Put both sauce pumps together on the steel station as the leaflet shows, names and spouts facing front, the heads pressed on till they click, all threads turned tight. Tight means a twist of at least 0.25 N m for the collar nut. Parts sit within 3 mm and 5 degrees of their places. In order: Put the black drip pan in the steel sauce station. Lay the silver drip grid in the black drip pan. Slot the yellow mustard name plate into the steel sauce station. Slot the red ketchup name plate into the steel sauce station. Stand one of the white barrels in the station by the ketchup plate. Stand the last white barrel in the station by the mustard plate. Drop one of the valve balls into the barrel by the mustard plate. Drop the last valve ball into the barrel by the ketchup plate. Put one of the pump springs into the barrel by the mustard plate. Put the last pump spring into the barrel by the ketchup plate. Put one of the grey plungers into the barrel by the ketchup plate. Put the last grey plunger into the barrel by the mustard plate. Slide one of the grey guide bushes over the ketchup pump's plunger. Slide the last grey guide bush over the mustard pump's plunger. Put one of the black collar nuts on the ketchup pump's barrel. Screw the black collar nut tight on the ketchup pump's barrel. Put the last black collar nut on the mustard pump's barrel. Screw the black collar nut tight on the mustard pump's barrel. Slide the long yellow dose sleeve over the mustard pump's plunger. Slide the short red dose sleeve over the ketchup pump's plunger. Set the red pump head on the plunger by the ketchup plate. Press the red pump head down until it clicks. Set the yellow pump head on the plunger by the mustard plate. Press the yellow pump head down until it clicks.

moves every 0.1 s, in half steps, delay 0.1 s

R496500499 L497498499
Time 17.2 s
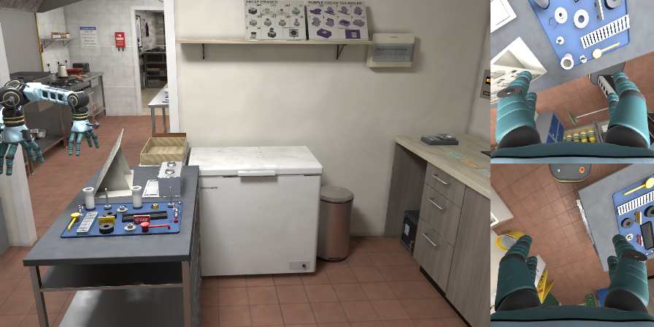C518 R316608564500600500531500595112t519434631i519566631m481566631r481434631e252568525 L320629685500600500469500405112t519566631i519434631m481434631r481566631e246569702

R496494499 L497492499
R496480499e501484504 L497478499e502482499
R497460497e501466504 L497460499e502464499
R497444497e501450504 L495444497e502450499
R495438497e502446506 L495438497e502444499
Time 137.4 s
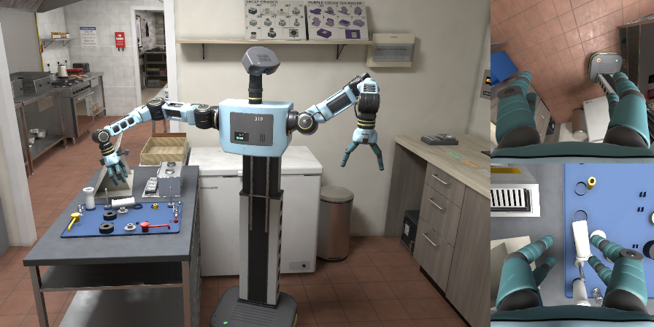C518 R354673699533594505515500401051t519466631i519534631m481533631r481466631e392595741 L606615595500600500404500528112t519566631i519434631m481434631r481566631e622556670

R504566480
hold
hold
hold
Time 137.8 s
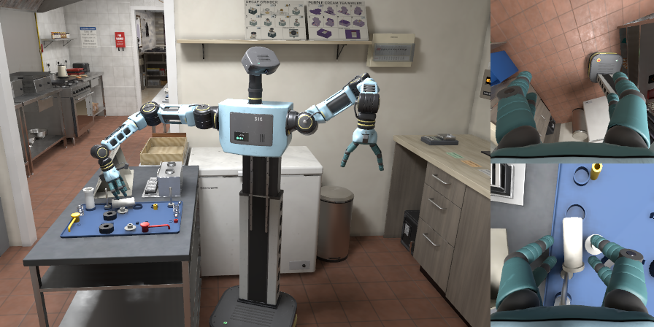C518 R354686694534594509526500403051t519466631i519534631m481533631r481466631e388598731 L606615595500600500404500528112t519566631i519434631m481434631r481566631e622556670

hold
hold
hold
hold
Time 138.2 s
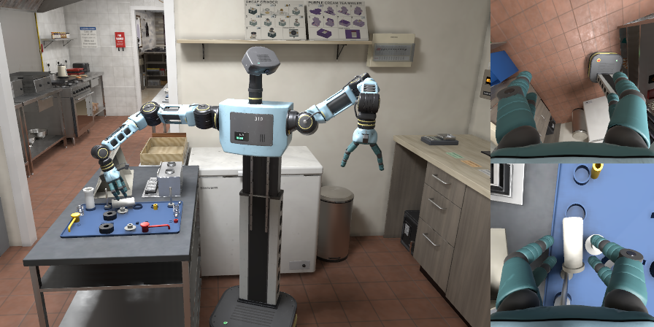C518 R354686694533594509526500403051t519466631i519534631m481533631r481466631e388598731 L606615595500600500404500528112t519566631i519434631m481434631r481566631e622556670

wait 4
R501498504
hold
hold
hold
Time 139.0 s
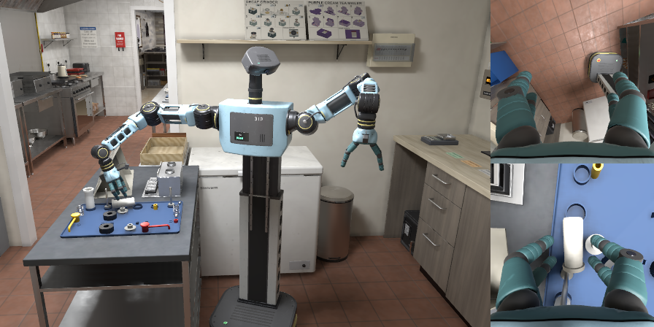C518 R354686694533594509526500403051t519466631i519534631m481533631r481466631e388598732 L606615595500600500404500528112t519566631i519434631m481434631r481566631e622556670

R498516501500498500500
R495532497502496499500
R493540498
R496538499
R498536501
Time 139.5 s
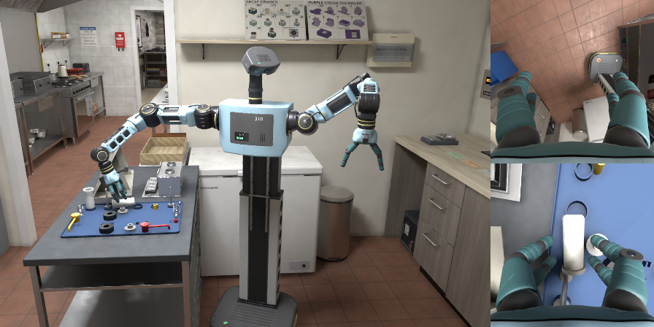C518 R354690694534594510527500404051t519466631i519534631m481533631r481466631e387599728 L606615595500600500404500528112t519566631i519434631m481434631r481566631e622556670

R501532502
R501522502499500503500
hold
hold
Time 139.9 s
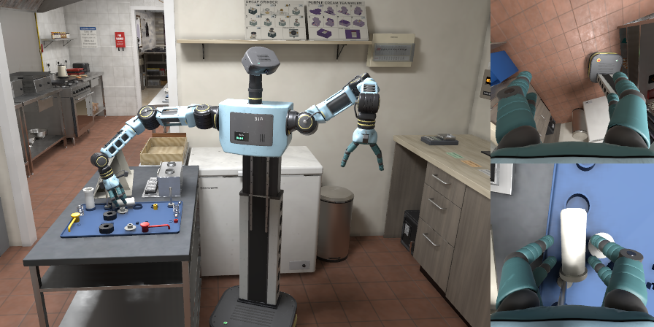C518 R353696694534594510527500404051t519466631i519534631m481533631r481466631e387601725 L606615595500600500404500528112t519566631i519434631m481434631r481566631e622556670

hold
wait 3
Rt500512500i500488500m500488500r500512500
hold
Rt500512500i500488500m500488500r500513500
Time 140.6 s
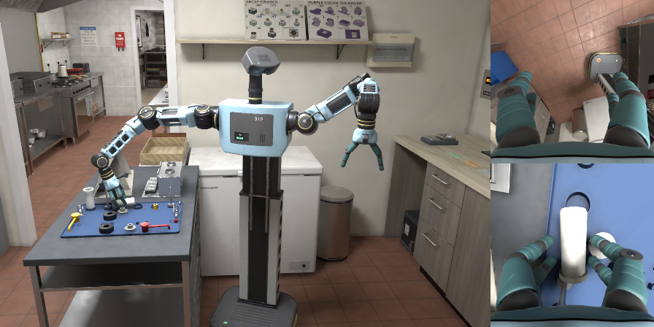C518 R353696694533594510527500404047t519468631i519532631m481532631r481468631e387601725 L606615595500600500404500528112t519566631i519434631m481434631r481566631e622556670

Rt500503499i500496499m500495499r500505499
Rt500506498i500490497m500489497r500512496
Rt500511495i500481493m500480492r500520492
Rt500513495i500479492m500476491r500524491
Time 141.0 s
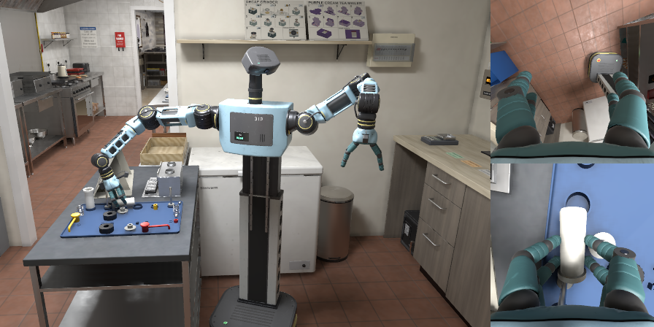C518 R353696694533594510527500404030t519478631i519524631m481525631r481475632e387601725 L606615595500600500404500528112t519566631i519434631m481434631r481566631e622556670

hold
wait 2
R503466501
R503432501
R503396501
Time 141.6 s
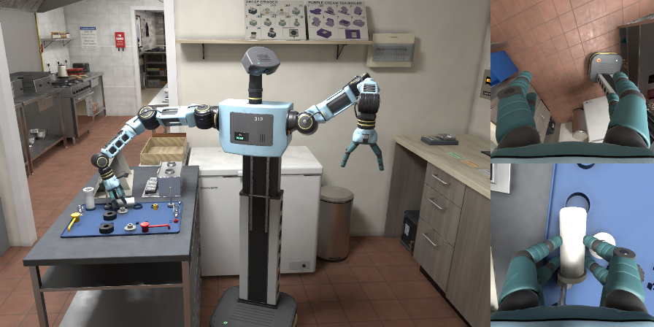C518 R353695694533594510527500404025t519480629i519521630m481524631r481476631e387601725 L606615595500600500404500528112t519566631i519434631m481434631r481566631e622556670

R500382500499500504500t500504499i500490497m500475490r500523491
R493392485495502525500t500501500i500496499m500478492r500522492e522478569
R486414469490504547500e530482572
R480450458488506561500
